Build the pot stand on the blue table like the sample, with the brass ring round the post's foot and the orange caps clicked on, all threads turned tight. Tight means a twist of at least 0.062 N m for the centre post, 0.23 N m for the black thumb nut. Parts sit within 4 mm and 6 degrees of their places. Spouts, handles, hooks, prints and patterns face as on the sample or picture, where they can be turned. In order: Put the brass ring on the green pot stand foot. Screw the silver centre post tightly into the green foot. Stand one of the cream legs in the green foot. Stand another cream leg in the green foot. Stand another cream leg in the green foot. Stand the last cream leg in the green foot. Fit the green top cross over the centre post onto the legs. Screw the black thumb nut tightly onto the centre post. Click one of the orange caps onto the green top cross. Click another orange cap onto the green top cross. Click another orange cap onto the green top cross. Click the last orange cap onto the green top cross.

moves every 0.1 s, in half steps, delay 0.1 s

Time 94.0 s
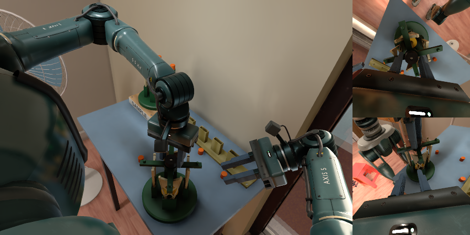C540 R534614331413550502502501600032e550578263 L502613342500600501404500527040e453547397

L500500500500386500500
L500500500500386500500
L500500500500384500500
L500500500500384500500e499498501
L500500500500386500500
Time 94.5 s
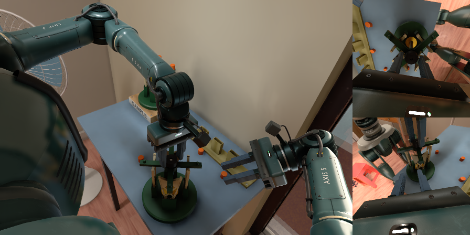C540 R534614331413550502502501600032e550578263 L502613342500600500428500430040e453546397

L500500500500386500500
L500500500500386500500
L500500500501386501500e503492497
L500500500501386501500
L500500500500386500500
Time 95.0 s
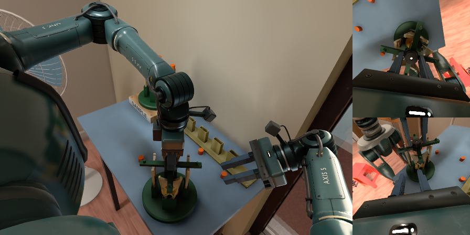C540 R534614331413550502502501600032e550578263 L502613342500600501534500406040e453545397

L499502501500386500500
L500502500500386500500
L500500500500386500500
L500500500500386500500
L500500500501384501500e503494497
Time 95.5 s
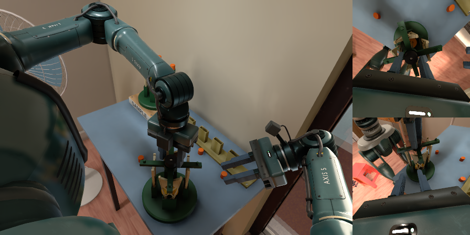C540 R534614331413550502502501600032e550578263 L502613342500600500596500471040e453546397

L500500500501384501500
L500498500500394500500
L499500499500432500500
hold
L500500500500496500500
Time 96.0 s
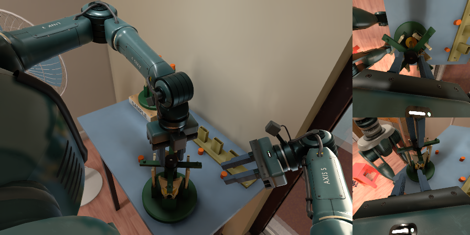C540 R534614331413550502502501600032e550578263 L502613342500600501591500542040e453546397

L500500500500500500488
hold
L500500500
hold
L500500500500508500500
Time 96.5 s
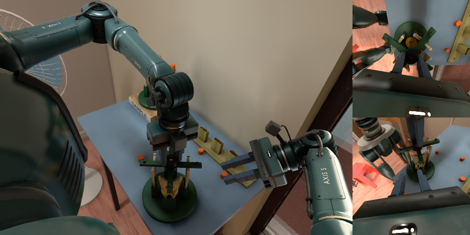C540 R534614331413550502502501600032e550578263 L502613342500600501591500542033e453546397

L500500500500546500494
L500500500500588500500
L500500500500610500500
L500500500500614500500
L500500500500616500500e500496500
